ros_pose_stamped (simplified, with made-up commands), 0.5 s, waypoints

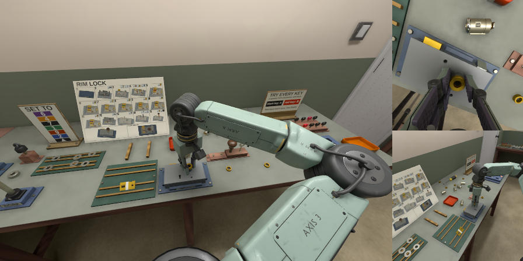R 580 -43 56, 0 0 -100, 42 -91 0, 24. Base. Camera 241 -14 490, 78 -13 -61, -16 -99 0
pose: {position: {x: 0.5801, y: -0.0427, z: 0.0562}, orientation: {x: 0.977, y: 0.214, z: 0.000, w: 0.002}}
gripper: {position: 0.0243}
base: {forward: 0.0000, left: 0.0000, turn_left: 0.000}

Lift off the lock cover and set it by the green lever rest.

pose: {position: {x: 0.5800, y: -0.0427, z: 0.0636}, orientation: {x: 0.977, y: 0.214, z: 0.000, w: 0.002}}
gripper: {position: 0.0095}
base: {forward: 0.0000, left: -0.0001, turn_left: 0.000}
